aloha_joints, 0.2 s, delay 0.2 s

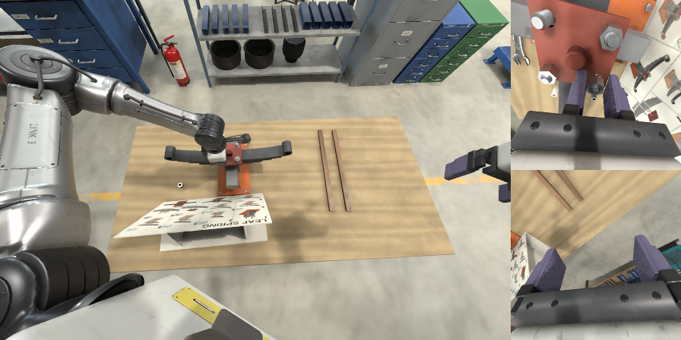R joints 116 54 -113 98 -76 86 -139, 530 -330 1237, 0 0 -100, 0 -100 0, 94. L joints 94 54 -125 120 75 -62 -168, 411 270 992, 0 0 -100, -84 -55 0, 26. Torso joints 471. Base. Camera 211 26 1595, 33 17 -93, 46 -89 0
[1.637, 0.946, -2.178, 2.093, 1.306, -1.075, -2.930, 0.28, 2.019, 0.944, -1.971, 1.719, -1.320, 1.506, -2.427, 1.00, 0.471, 0.000, 0.000, 0.000]

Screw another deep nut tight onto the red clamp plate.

[1.601, 0.959, -2.138, 2.092, 1.294, -1.097, -2.587, 0.28, 2.019, 0.944, -1.971, 1.719, -1.320, 1.505, -2.426, 1.00, 0.471, 0.000, 0.000, 0.000]
